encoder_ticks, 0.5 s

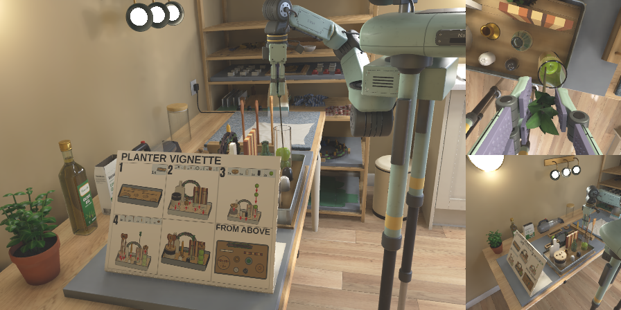R joints 63 115 -47 117 -48 111 -141, 524 36 345, 3 0 -100, 55 -84 2, 25. Torso joints 617. Base. Camera -116 1152 625, 56 -74 -37, -81 -58 -7
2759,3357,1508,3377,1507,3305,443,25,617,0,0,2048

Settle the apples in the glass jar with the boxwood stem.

2758,3357,1508,3389,1511,3297,455,14,617,0,0,2048
